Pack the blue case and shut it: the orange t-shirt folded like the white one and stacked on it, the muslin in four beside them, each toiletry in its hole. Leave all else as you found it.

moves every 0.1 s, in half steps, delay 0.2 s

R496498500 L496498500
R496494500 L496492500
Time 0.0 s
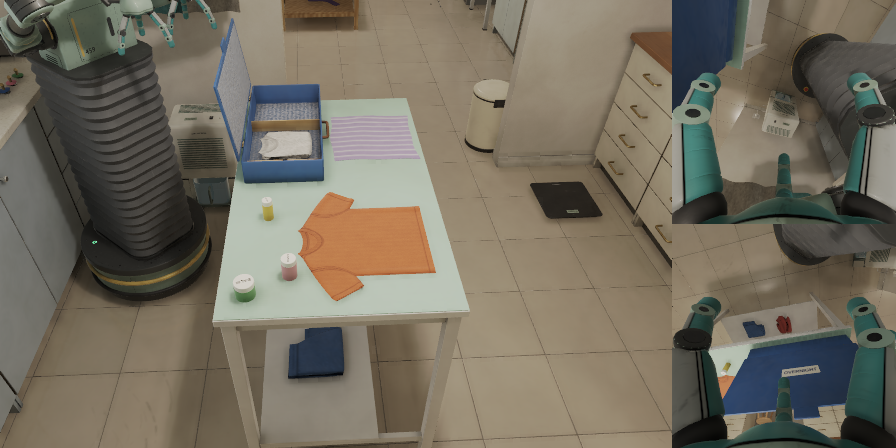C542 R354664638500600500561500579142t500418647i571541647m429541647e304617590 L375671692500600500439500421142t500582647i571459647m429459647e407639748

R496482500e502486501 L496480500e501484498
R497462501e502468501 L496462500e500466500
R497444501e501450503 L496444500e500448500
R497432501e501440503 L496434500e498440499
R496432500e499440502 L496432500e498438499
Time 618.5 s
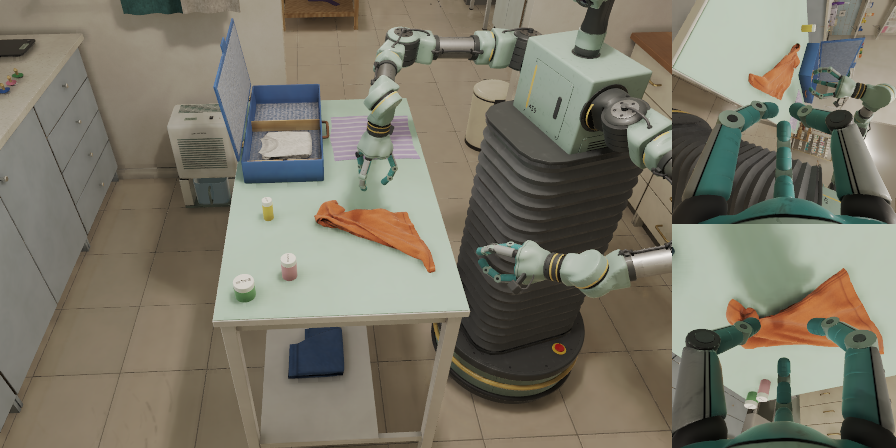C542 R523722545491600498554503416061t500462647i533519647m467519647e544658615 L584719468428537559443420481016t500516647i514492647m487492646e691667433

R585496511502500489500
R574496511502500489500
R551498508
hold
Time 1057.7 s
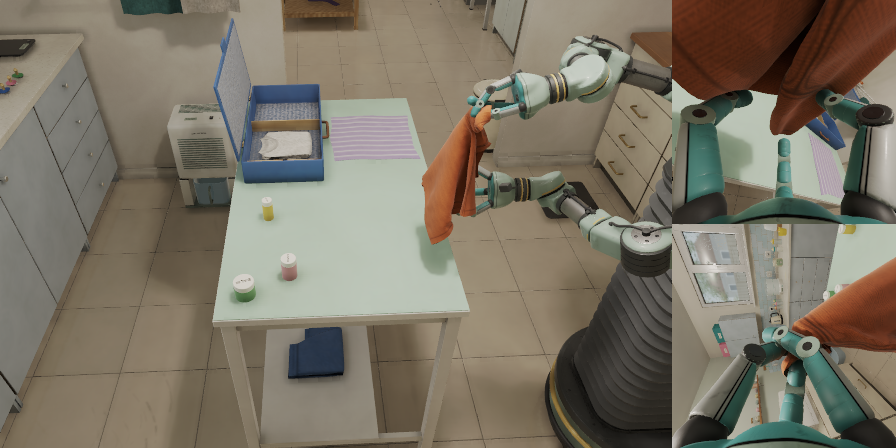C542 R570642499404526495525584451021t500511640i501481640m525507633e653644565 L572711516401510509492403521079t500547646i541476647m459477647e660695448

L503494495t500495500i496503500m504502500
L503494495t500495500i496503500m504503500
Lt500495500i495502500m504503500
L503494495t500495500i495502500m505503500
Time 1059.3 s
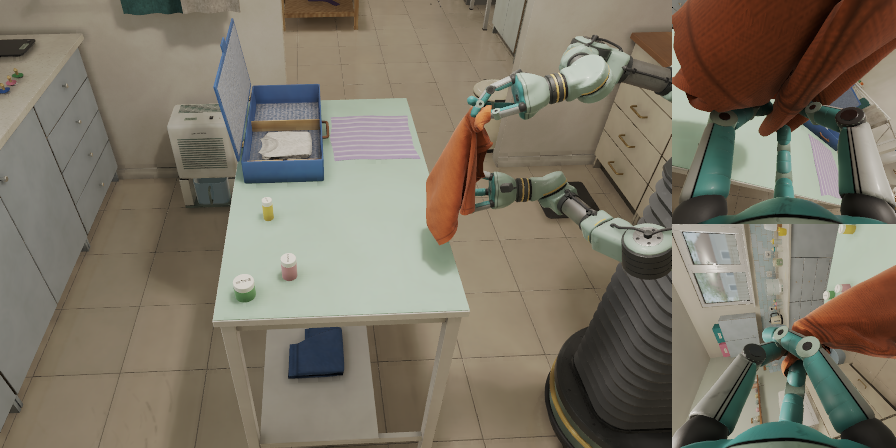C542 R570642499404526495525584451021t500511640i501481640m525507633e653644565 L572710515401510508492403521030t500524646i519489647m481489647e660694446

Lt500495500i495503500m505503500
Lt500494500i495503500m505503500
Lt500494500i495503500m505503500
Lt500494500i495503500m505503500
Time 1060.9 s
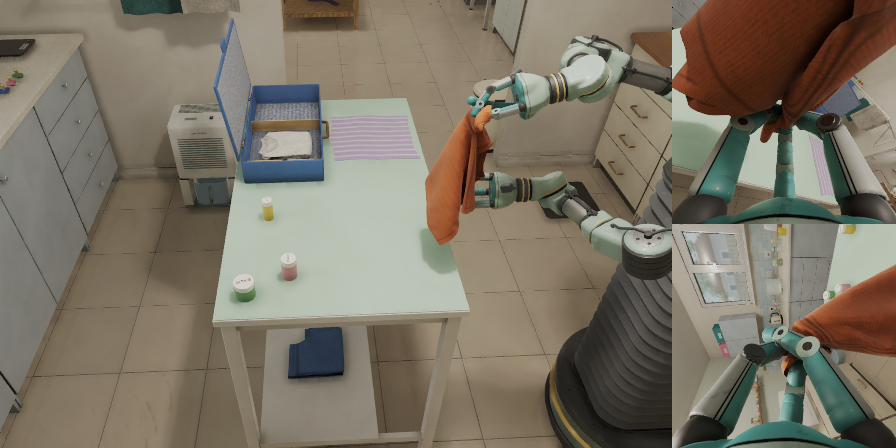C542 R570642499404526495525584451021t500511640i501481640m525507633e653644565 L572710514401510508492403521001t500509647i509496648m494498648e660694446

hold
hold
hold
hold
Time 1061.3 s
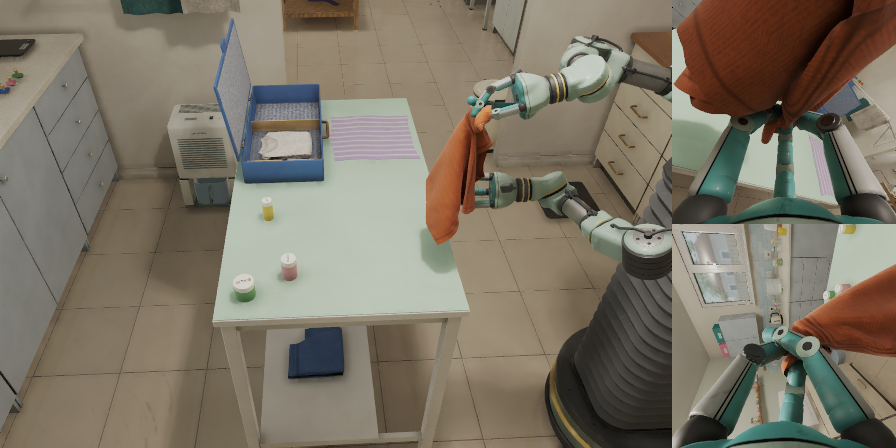C542 R570642499404526495525584451021t500511640i501481640m525507633e653644565 L572710514401510508492403521001t500509647i509496648m494499648e660694446

hold
R503496499 L513494499498500499500t500483490i476513484m522511484
R500496500500498500500 L524492499498502499500t500481489i474514482m524511483
R498496499 L533490500
R498496499500498500500 L539490498497502498500m524511483
R498498499501498498500 L540488499497502498500
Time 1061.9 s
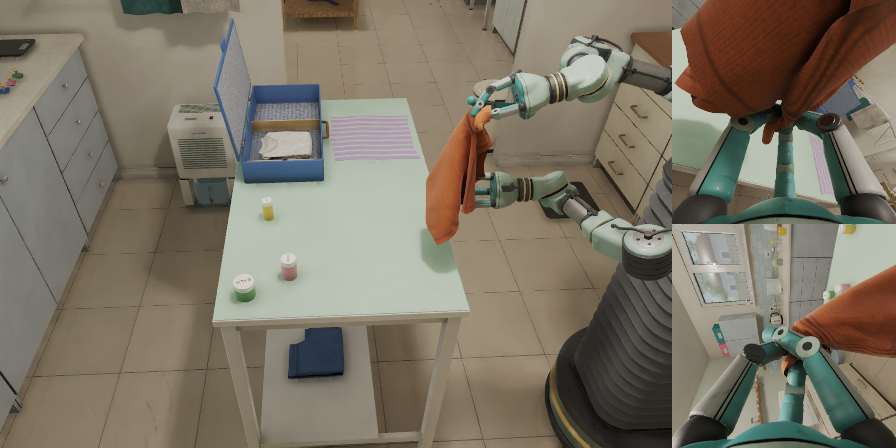C542 R570642499404526495525584451021t500511640i501481640m525507633e653644565 L573709515401511509492403522001t500509647i509496648m494499648e660694445

R497498501 L542488498497502498500
R497496501501496498500 L543486499496502500500e500498481
R497496501 L546486498496502500500
R496496502501496498500 L547482496496504500500
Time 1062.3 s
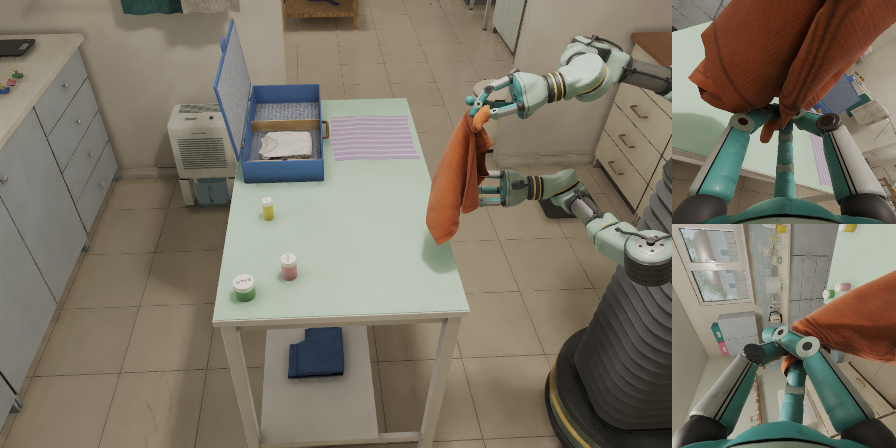C542 R569642499404527494526584452021t500511640i501481640m525507633e653644565 L579708515401512510491403524000t500509647i509496648m494499648e660696442

R496496502 L549482497497504498500
R496496502499496497500 L548480495497504498500
R498496503 L548480495497502498500
R498496503499496497500 L547478492495502497500
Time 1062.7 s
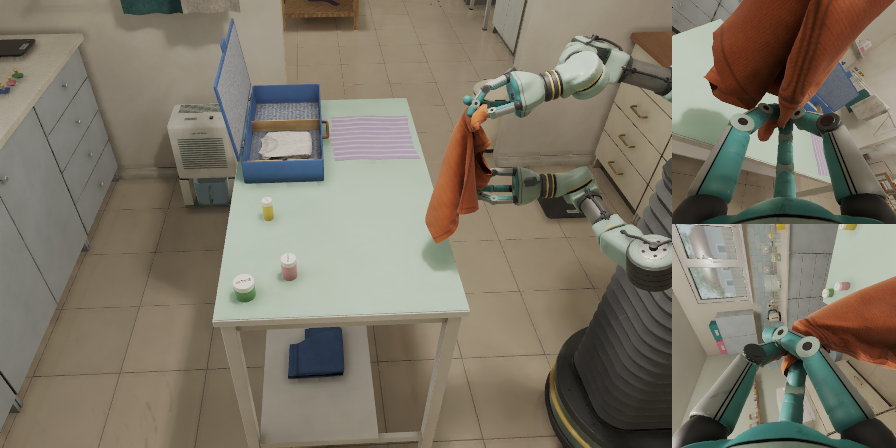C542 R568642499404528492528583453021t500511640i501481640m525507633e653644566 L586706514401513512491404526000t500509647i509496648m494499648e660696439

R498498503 L546476494495504497500
R500498504501496498500 L543474491494504499500
R500498504501496498500 L540474489494504499500
R500498504501494498500 L535472489495504497500
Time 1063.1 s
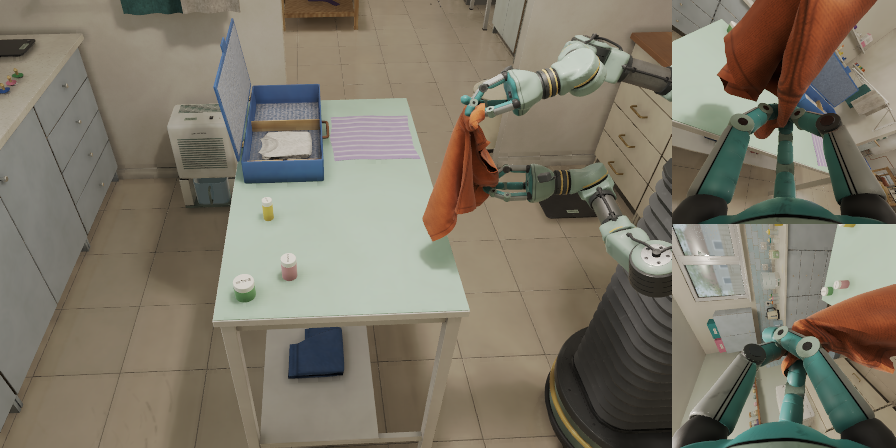C542 R567642500405529490530583453021t500511640i501481640m525507633e653644566 L594703513402515513489405529000t500509647i509496648m494499648e661697436

R500496507 L531470489495504497500
R502496508499494497500 L527468486493504496500
R504498509500494496500 L523466482490504496500
R503498511500494496500 L521462473489506495500
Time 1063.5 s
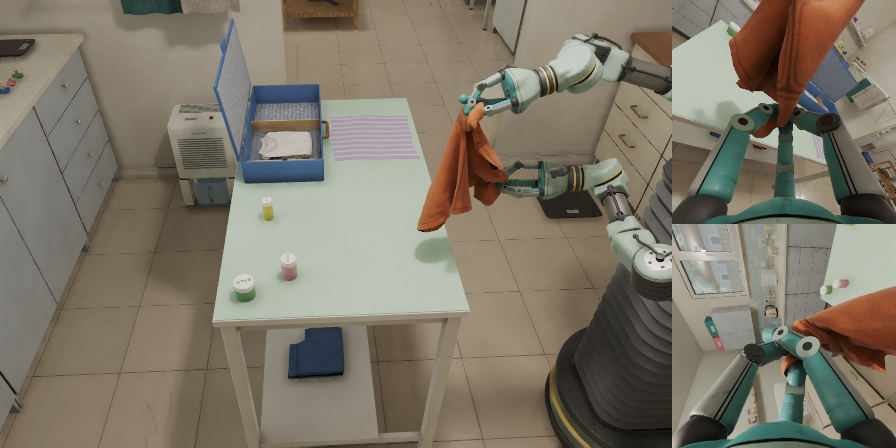C542 R566642501405530488532583454021t500511640i501481640m525507633e654644568 L599699512403517515489406532000t500508647i509496648m494499648e661696434

R502498515500492496500 L520460468489506495500
R503500518501492494500 L521454459487506494500
R504502524501492494500 L518452452487506494500
R505502526501492494500 L519448446485506493500
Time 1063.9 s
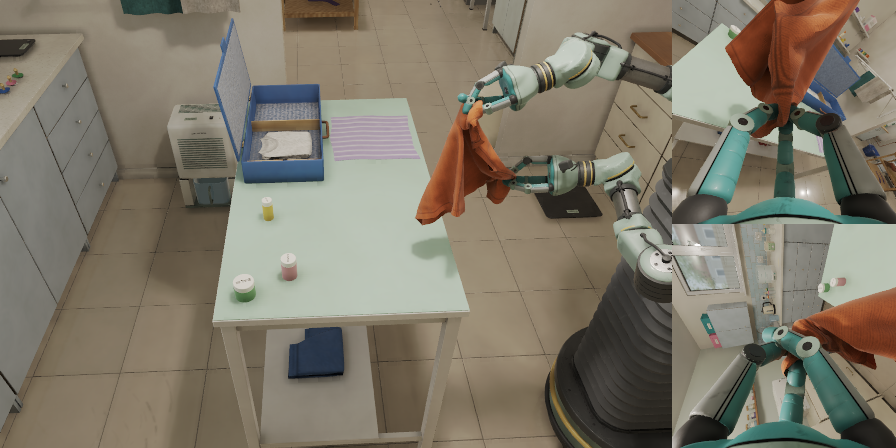C542 R566643502407532484536582455021t500511640i501481640m525507633e654644571 L602694508403520517488408537000t500508647i509496648m494499648e660693430

R505504529500492496500 L518446441486506492500
R505506529502492497500 L518444438486506492500
R506506532502492497500 L517444435488506493500
R505506534501492494500 L517444435487506494500
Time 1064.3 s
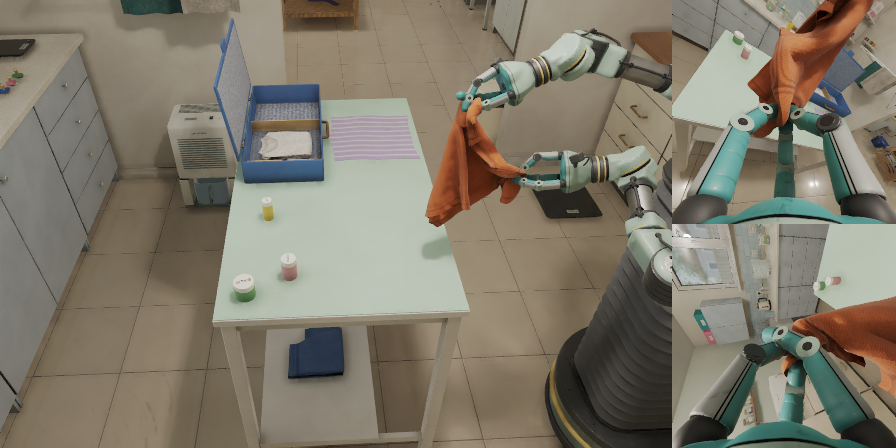C542 R567643506409535480540581458021t500511640i501481640m525507633e655644575 L605686500405525518486412545000t500508647i509495648m494499648e660686421

R505506534501492494500 L514444436487506494500
R506506532501492494500 L515446439487506494500
R506506532500492496500 L513448442485506493500
R507506530500494496500 L511452445485506493500
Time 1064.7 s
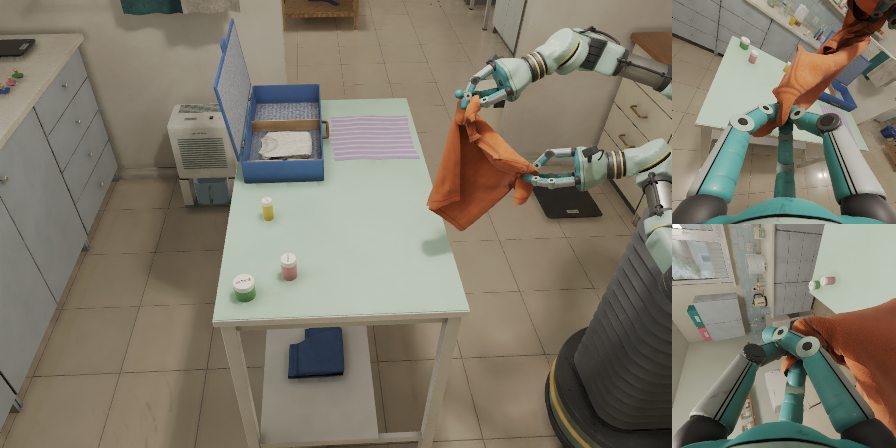C542 R567645512411538477545580460021t500511640i501481640m525507633e657645581 L607678490407530520484416552000t500508647i509495648m494499648e661677411

R508506529500494496500 L508454453488506493500
R507504526503494495500 L507458459488506493500
R509504524503494495500 L503460464490504494500
R510504522502494497500 L498464468490502494500
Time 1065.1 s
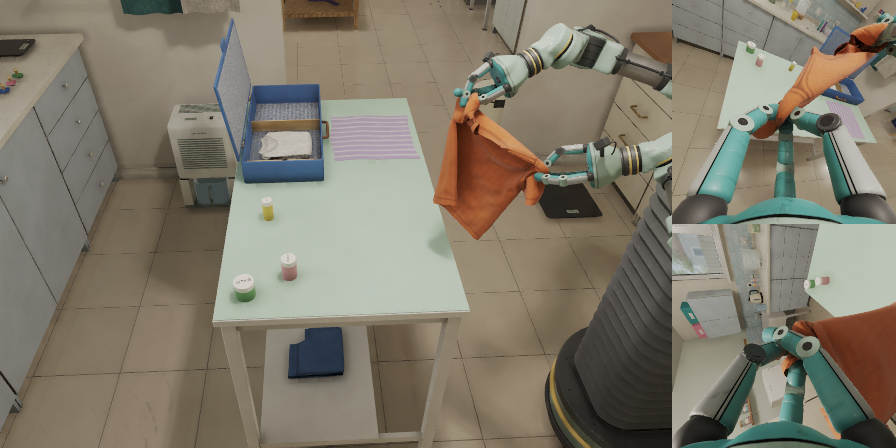C542 R568647517413541473548579462021t500511640i501481640m525507633e658646586 L609670481408535520483421559000t500508647i509495648m494499648e665668401

R513504520500494496500 L492466471492502495500
R515504521 L486468473490502496500
R516504519502496497500 L479468473490500496500
R519504519502496497500 L476470474490500496500
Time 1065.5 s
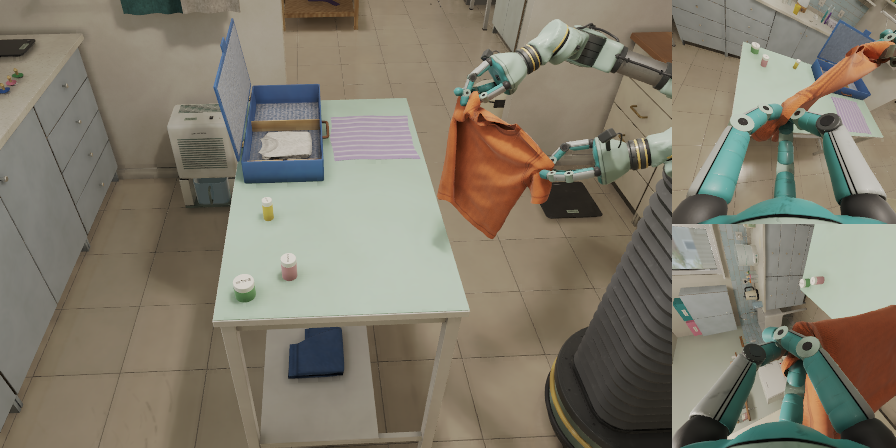C542 R569648520415543471551578465021t500511640i501481640m525507633e660647590 L608665475410539520481425563000t500508647i509495648m494499648e667661397

R519504519502496497500 L473472476492500495500
R522504518502496497500 L470474476492500495500
R523504517502496497500 L467474477493500496500
R523504517 L464476478492500497500
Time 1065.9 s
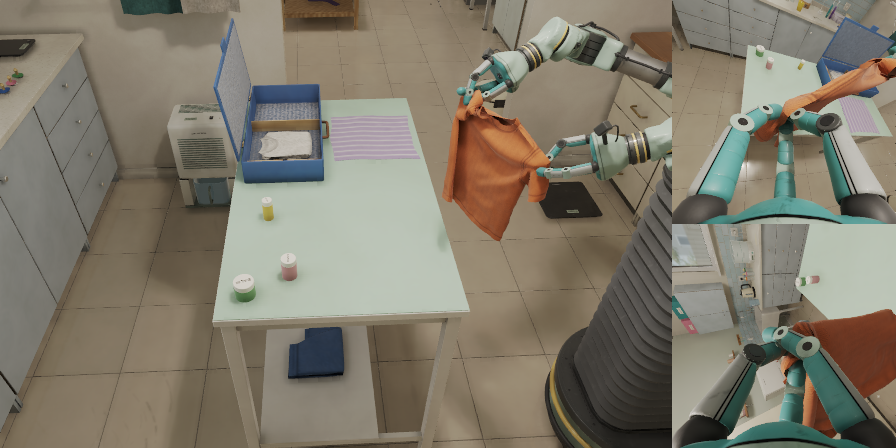C542 R571649523416545469554577466021t500511640i501481640m525507633e662647593 L604661471411542518480429567000t500509647i509495648m494500648e668657395

R524504515502496497500 L465478481492500497500
R522504514 L464478482492500497500
R521504515502498497500 L463478484493500496500
R522502514502498497500 L463480484495500497500
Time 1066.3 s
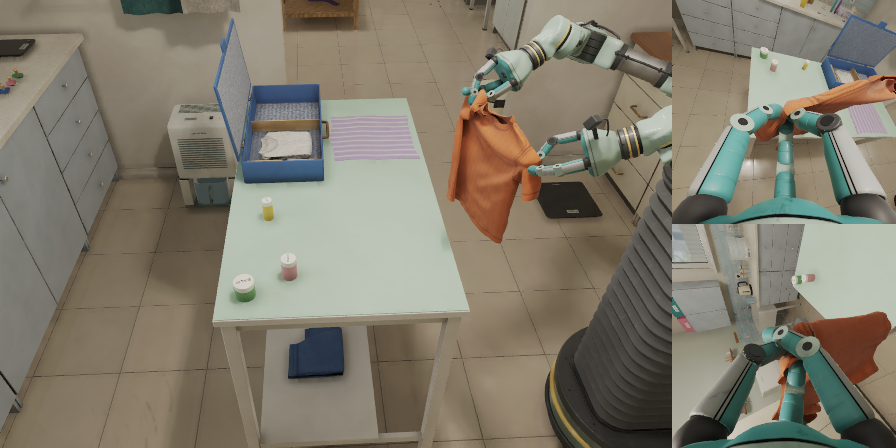C542 R575650525418547468556576468021t500511640i501481640m524507634e664647597 L598657468412545517479433571000t500509647i509495648m494500648e668655395

R521502515502498497500e511498516 L465482485495500497500
R520502513e509496512 L466486486494500499500
R520502513503496499500 L468486487494498499500
R519502512 L470486488496498500500
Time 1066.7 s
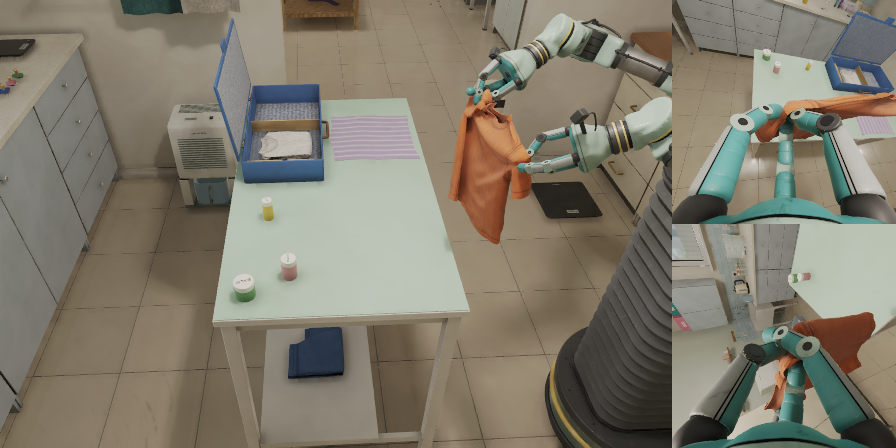C542 R578651527419548467558576469020t500511640i501481640m524507634e665647599 L592655466414548516478436573000t500509647i509495648m494500648e668653397

R516502512504498498500 L472486488496498500500
R513502510 L481490488
hold
hold
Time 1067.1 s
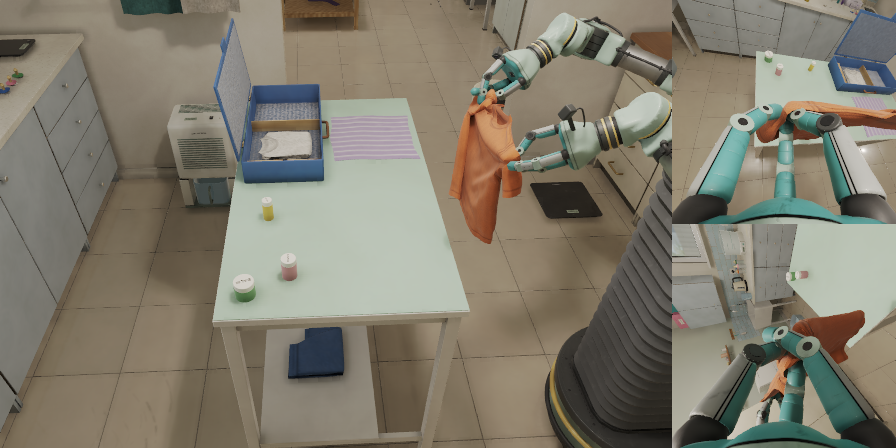C542 R581652528420549466559575470020t500510640i501481640m524507634e667647602 L586653465414550515477438575000t500509647i509495648m494500648e666652399

L500496493
hold
hold
hold
